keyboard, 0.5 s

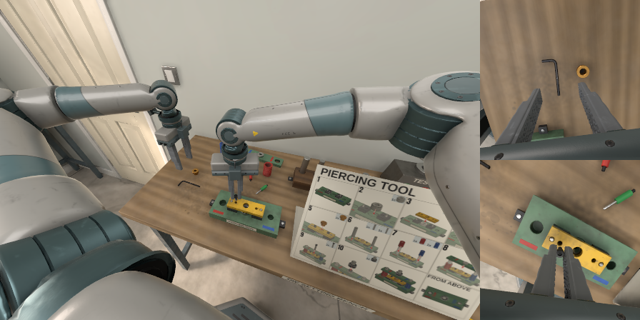R -13 450 329, 0 100 0, 100 0 2, 12. L -223 428 475, 0 100 0, 32 0 95, 60. Base. Head 31 41. Camera 1419, 0 66 75, 100 0 0

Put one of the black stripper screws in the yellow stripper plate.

R> a1 f25 w2 x11
